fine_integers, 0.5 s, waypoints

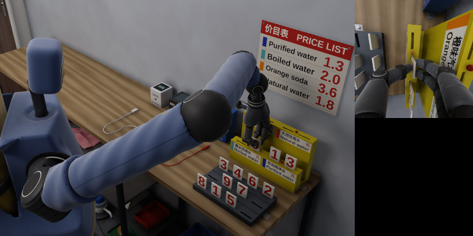R 795 -21 983, 14 10 -99, 81 56 17, 3, tips 0 -15 175, 15 11 178, -15 11 177. Base. Camera 289 -1149 1884, 15 82 -55, 98 -18 -1
79473,-2050,98260,14278,27050,2388,328,0,-1482,17538,1517,1084,17759,-1517,1107,17744,0,0,0

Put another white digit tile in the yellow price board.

79161,-4291,102884,14237,26993,2482,2161,0,-2342,17589,1517,2121,17757,-1517,2143,17742,53,-27,3
